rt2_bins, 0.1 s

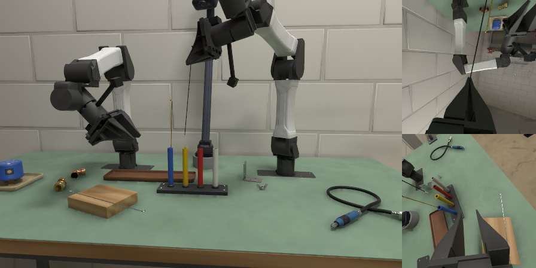R 373 -142 184, 4 70 -71, 97 -19 -13, 30. L 250 -13 381, -31 -92 -23, 93 -34 11, 1. Camera 1055 140 306, -98 -15 -16, -15 99 0

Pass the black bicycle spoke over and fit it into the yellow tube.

0 128 128 128 128 128 128 153 129 127 127 128 128 128 255
